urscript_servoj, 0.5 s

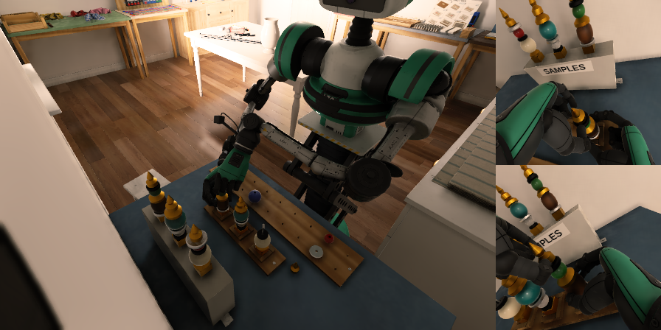R joints 3 40 -30 106 17 -10 94, 493 -88 66, 32 88 -34, 94 -35 -1, 33, tips 16 20 124, 24 68 125, 6 69 125, -10 43 56, -22 42 51. L joints 62 10 -75 97 17 -98 107, 493 -81 134, 16 -23 -96, -87 -49 -3, 21, tips 17 -22 106, 17 -71 108, 6 -43 74, -10 -40 66, -21 -39 59. Torso joints 294. Base. Camera 797 381 702, -50 -56 -66, -75 66 1
servoj([0.0570, 0.6909, -0.5314, 1.8569, 0.3023, -0.1797, 1.6445]) # right
rq_move(167) # right
set_thumb([0.016, 0.020, 0.124]) # right
set_index([0.024, 0.068, 0.125]) # right
set_middle([0.006, 0.069, 0.125]) # right
set_ring([-0.010, 0.043, 0.056]) # right
set_little([-0.022, 0.042, 0.051]) # right
servoj([1.0899, 0.1673, -1.3164, 1.6946, 0.3035, -1.7149, 1.8731]) # left
rq_move(200) # left
set_thumb([0.017, -0.022, 0.106]) # left
set_index([0.017, -0.071, 0.108]) # left
set_middle([0.006, -0.043, 0.074]) # left
set_ring([-0.010, -0.040, 0.066]) # left
set_little([-0.021, -0.039, 0.059]) # left
set_torso([0.294])
set_base([0.000, 0.000, 0.0000])

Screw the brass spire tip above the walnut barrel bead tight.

servoj([0.0563, 0.6918, -0.5309, 1.8569, 0.3025, -0.1778, 1.6447]) # right
rq_move(207) # right
set_thumb([0.017, 0.050, 0.115]) # right
set_index([0.022, 0.054, 0.121]) # right
set_middle([0.006, 0.055, 0.119]) # right
set_ring([-0.011, 0.042, 0.056]) # right
set_little([-0.021, 0.041, 0.051]) # right
servoj([1.0914, 0.1640, -1.3184, 1.6861, 0.3070, -1.7143, 1.8635]) # left
rq_move(220) # left
set_thumb([0.017, -0.027, 0.106]) # left
set_index([0.017, -0.067, 0.108]) # left
set_ring([-0.009, -0.039, 0.066]) # left
set_base([0.000, 0.000, -0.0005])
